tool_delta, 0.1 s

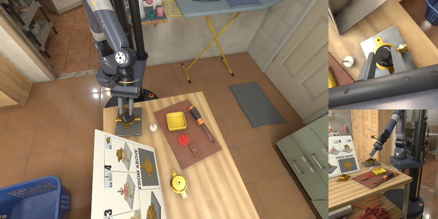R -167 557 343, -8 81 -58, -99 0 14, 32. Base. Camera 1507, 0 84 54, 100 0 0

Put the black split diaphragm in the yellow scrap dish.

R495500513500500500500 B500500500
